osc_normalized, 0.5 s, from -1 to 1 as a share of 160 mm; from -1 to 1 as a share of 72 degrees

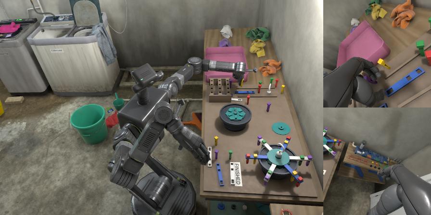R 432 -258 501, 0 0 -100, 100 0 0, 96, tips 15 -12 123, 21 106 124, 4 106 125, -13 107 122, -28 104 102. L 315 749 114, -1 0 -100, 34 -94 0, 29, tips 15 -26 124, 23 -70 125, 6 -69 125, -10 -40 65, -21 -39 59. Base. Camera 749 -856 1352, -44 61 -66, 86 50 -12

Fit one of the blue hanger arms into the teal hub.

[0.000, 0.000, 0.000, 0.000, 0.000, 0.000, -1.00, 0.000, 0.000, 0.000, 0.000, 0.000, 0.000, 0.000, 0.000, 0.000, 0.000, 0.000, 0.000, 0.000, 0.000, 0.000, 0.000, -0.002, -0.314, 0.001, -0.006, 0.019, 0.32, 0.000, 0.000, 0.000, 0.000, 0.000, 0.000, 0.000, 0.000, 0.000, 0.000, 0.000, 0.000, 0.000, 0.000, 0.000, 0.000, 0.000, 0.000]
